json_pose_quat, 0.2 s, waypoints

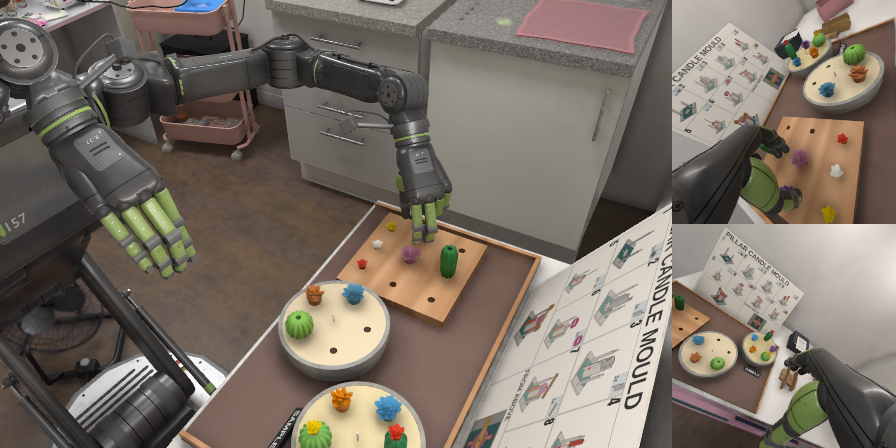R 427 -6 312, 0 0 -100, 100 0 0, 96, tips 15 -12 123, 21 106 124, 4 106 125, -13 107 122, -28 104 102. L 538 397 86, 0 -1 -100, -80 60 -1, 52, tips 15 -13 124, 24 -80 125, 7 -81 126, -10 -40 66, -22 -39 60. Camera 903 -239 738, -49 57 -66, 79 61 -6
{"right": {"position": [0.427, -0.006, 0.312], "rotation": [0.000, -0.707, -0.707, 0.001], "gripper": 0.096, "thumb": [0.015, -0.012, 0.123], "index": [0.021, 0.106, 0.124], "middle": [0.004, 0.106, 0.125], "ring": [-0.013, 0.107, 0.122], "little": [-0.028, 0.104, 0.102]}, "left": {"position": [0.538, 0.397, 0.086], "rotation": [0.003, 0.448, -0.894, 0.005], "gripper": 0.052, "thumb": [0.015, -0.013, 0.124], "index": [0.024, -0.080, 0.125], "middle": [0.007, -0.081, 0.126], "ring": [-0.010, -0.040, 0.066], "little": [-0.022, -0.039, 0.060]}}

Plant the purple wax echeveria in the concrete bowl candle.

{"left": {"position": [0.542, 0.429, 0.075], "rotation": [0.000, 0.441, -0.898, 0.007], "little": [-0.021, -0.039, 0.060]}}
